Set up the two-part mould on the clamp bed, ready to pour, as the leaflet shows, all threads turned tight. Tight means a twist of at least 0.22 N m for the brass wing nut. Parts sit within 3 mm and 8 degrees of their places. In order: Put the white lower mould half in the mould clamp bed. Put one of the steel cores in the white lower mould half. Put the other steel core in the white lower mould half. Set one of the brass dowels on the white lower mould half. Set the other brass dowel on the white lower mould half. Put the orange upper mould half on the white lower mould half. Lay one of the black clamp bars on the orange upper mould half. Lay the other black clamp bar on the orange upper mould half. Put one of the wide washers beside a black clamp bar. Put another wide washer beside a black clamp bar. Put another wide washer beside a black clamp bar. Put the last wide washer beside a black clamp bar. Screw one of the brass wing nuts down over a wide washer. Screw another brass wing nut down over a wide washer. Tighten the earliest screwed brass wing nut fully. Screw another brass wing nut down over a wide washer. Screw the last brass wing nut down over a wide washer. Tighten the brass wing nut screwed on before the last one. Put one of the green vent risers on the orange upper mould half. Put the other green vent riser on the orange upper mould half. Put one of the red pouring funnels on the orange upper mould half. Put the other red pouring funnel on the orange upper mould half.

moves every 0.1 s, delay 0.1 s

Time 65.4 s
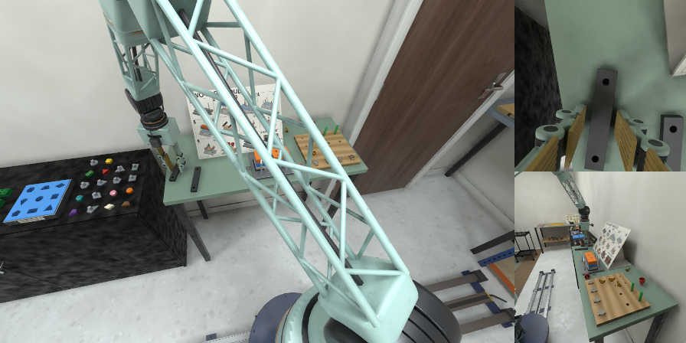C549 R408676406500600500600500492042e461503350

hold
hold
hold
hold
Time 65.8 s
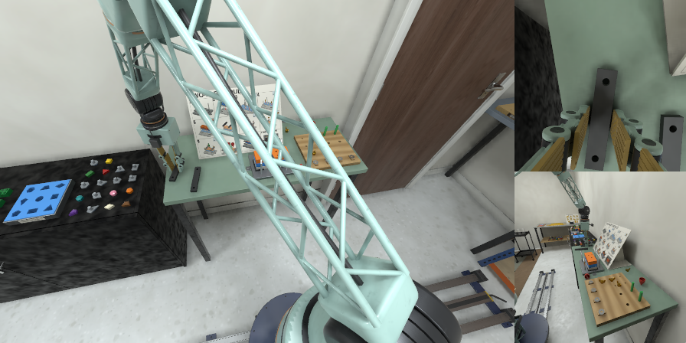C549 R408676406500600500600500492026e461503350

hold
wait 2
R500497500
R501493500
R502490499
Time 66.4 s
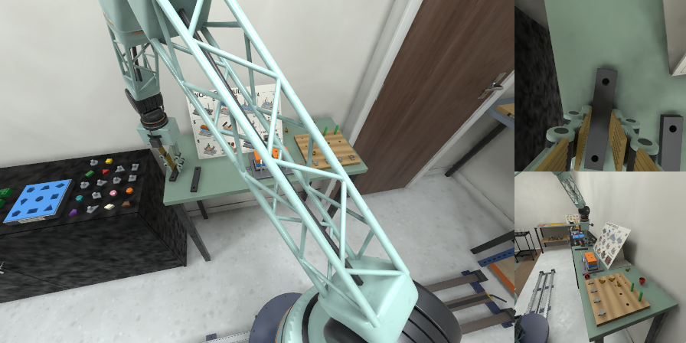C549 R408676406500600500600500492025e461502350

R505488499500499500500
R517482496500498500500
R531476493500497500500
R543476490499497500500
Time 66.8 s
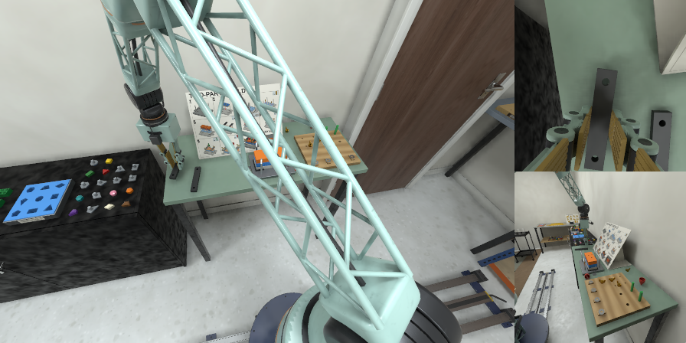C549 R412670405500600500600500494025e465497347

R548480488499497499500
R550484488498497498500
R551485488499497498500
R552487489499497498500
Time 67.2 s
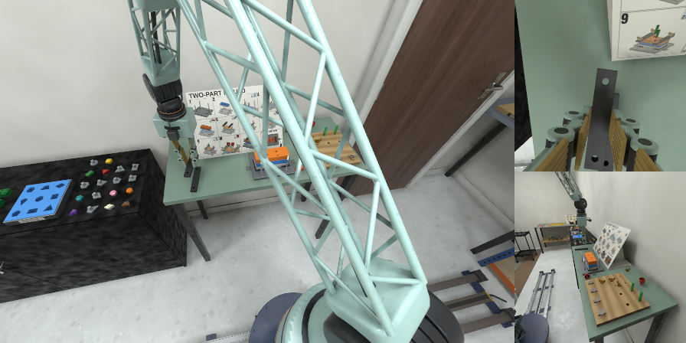C549 R431661401498600501600502498025e479484343

R552487490499497498500
R552487493499497498500
R553488496498497498500
R553488499498497498500
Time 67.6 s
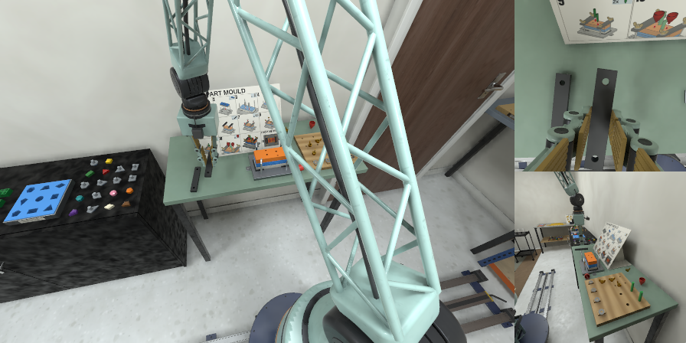C549 R454656397498600501600502503025e493474340

R553488503499497498500
R552487506500497497500
R552487508500497497500
R551488512499497498500
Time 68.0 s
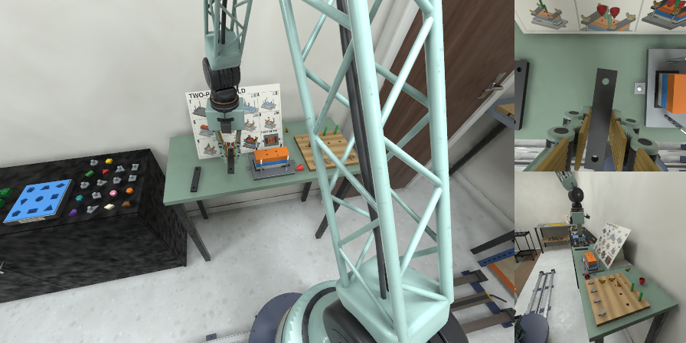C549 R477650397498600500600502508025e508468338

R551488515499497498500
R551488518500497498500
R550488520501497498500
R550489521500497498500
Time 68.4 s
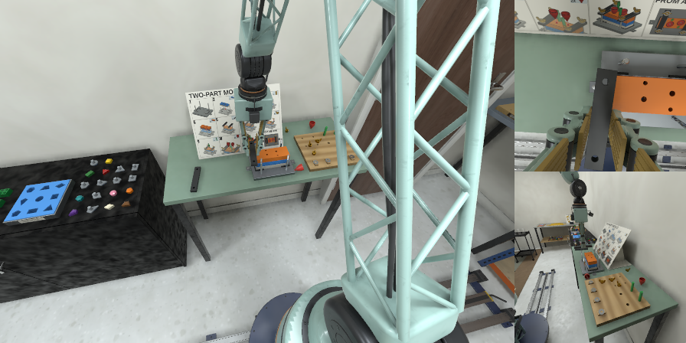C549 R499645403498600499599502512025e522464339

R550491521500497498500
R549495522501497498500
R547499520501497498500
R535508516501497498500
